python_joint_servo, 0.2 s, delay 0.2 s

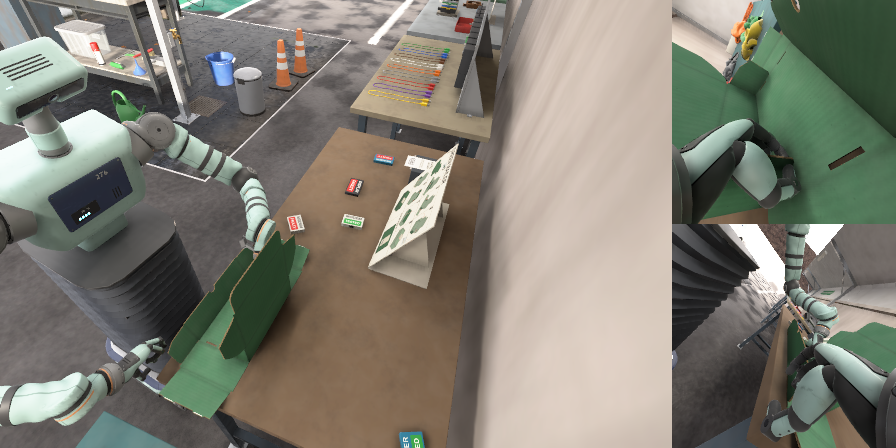R joints 32 67 -40 106 134 -57 -61, 415 -193 827, 8 32 -94, 0 95 32, 26, tips 13 13 91, 13 65 91, 5 37 62. L joints 43 36 -35 97 73 -79 -3, 530 120 800, 18 15 -97, -40 91 7, 0, tips 14 -26 90, 17 -39 89, 5 -37 54. Torso joints 219. Base. Camera 942 -302 1695, -31 62 -72, 88 48 4
right.servo_j([0.564, 1.174, -0.703, 1.849, 2.335, -0.996, -1.067])
right.gripper.move(0.026)
right.move_thumb(0.013, 0.013, 0.091)
right.move_index(0.013, 0.065, 0.091)
right.move_middle(0.005, 0.037, 0.062)
left.servo_j([0.750, 0.627, -0.611, 1.687, 1.272, -1.377, -0.055])
left.gripper.move(0.000)
left.move_thumb(0.014, -0.026, 0.090)
left.move_index(0.017, -0.039, 0.089)
left.move_middle(0.005, -0.037, 0.054)
torso.move(0.219)
base.move(0.000, 0.000, 0.000)

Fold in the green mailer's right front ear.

right.servo_j([0.708, 1.034, -0.742, 1.646, 2.393, -1.120, -1.057])
right.move_index(0.013, 0.066, 0.092)
left.servo_j([0.739, 0.614, -0.616, 1.662, 1.255, -1.350, -0.086])
left.move_thumb(0.017, -0.043, 0.081)
left.move_index(0.020, -0.024, 0.077)
left.move_middle(0.005, -0.037, 0.053)
base.move(0.000, 0.000, -0.001)
